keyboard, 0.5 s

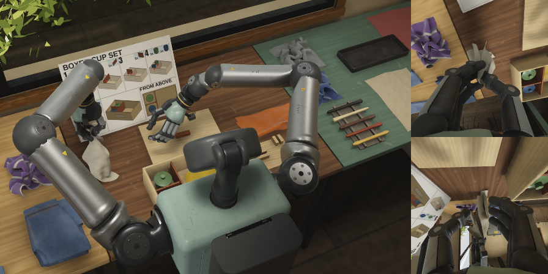R -102 1409 1137, -64 71 -31, 43 0 -90, 34, tips 0 -27 145, 23 25 146, 0 25 146, -23 25 147. L -298 1326 1061, 0 100 1, 100 0 5, 0, tips 0 10 145, 23 2 145, 0 -7 148, -23 3 145. Base. Camera 1554, 4 78 62, 100 -5 0

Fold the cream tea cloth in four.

R> d1 w1 L> d1
